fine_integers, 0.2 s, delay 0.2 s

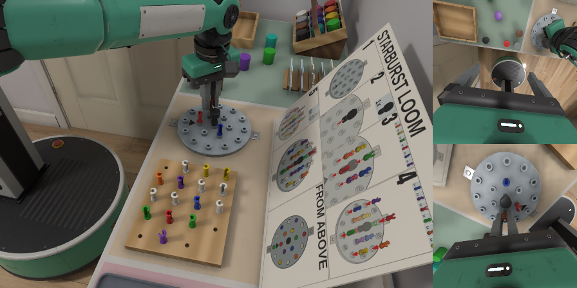R 642 -24 854, 0 0 -100, -72 -69 0, 11. L 551 155 1119, 0 0 -100, 0 -100 0, 110. Camera 756 -556 1302, -12 67 -73, 98 22 4
64172,-2403,85384,-28896,12304,-29,1134,55140,15529,111906,-31413,1,38,11000

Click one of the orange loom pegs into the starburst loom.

64193,-2463,84977,-28904,12267,-52,16,55101,15584,111916,-31412,-2,20,11000
